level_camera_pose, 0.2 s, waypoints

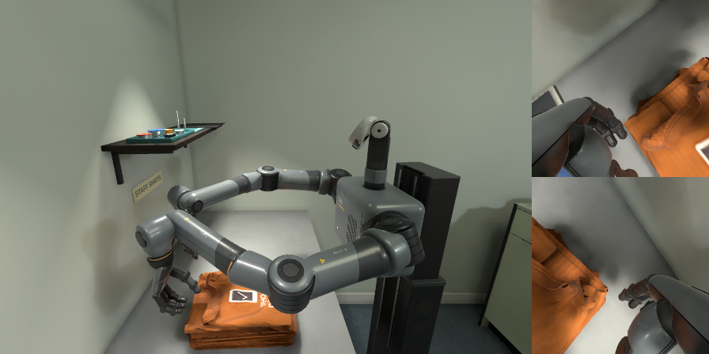R -238 518 816, 67 70 25, -73 68 3, 96, tips 17 -13 122, 29 106 124, 6 107 124, -18 107 121. L -227 521 567, 69 72 3, 72 -69 3, 41, tips 17 -18 123, 26 -76 124, 6 -75 124, -15 -75 121. Base. Camera 722, -1 29 96, 100 2 0
R441630454567570525427568503096t500500500i500500500m500500500r500500500 L443630392569572503572431503041t500500500i500500500m500500500r500500500 B500500500

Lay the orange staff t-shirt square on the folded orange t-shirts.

R441631453563574522424564501082t500512502i499489501m500489500r501488500 L444631392564576504576436503059t500512500i501488500m500488500r499488500
